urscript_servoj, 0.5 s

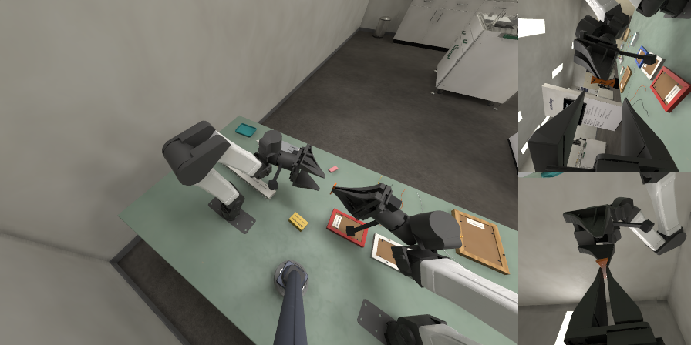R joints 41 -15 158 -67 46 14, 238 17 207, 8 98 18, -100 7 6, 7. L joints 15 -18 164 -60 25 98, 239 73 202, 18 -98 3, -7 -4 -100, 58. Camera -101 44 637, 48 36 -80, 60 -80 0
servoj([0.7103, -0.2700, 2.7559, -1.1651, 0.8114, 0.2360]) # right
rq_move(232) # right
servoj([0.2610, -0.3192, 2.8587, -1.0414, 0.4407, 1.7178]) # left
rq_move(58) # left

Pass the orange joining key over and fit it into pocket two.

servoj([0.7103, -0.2598, 2.7597, -1.2197, 0.8089, 0.2453]) # right
rq_move(255) # right
servoj([0.2648, -0.3128, 2.8585, -1.0734, 0.4343, 1.7349]) # left
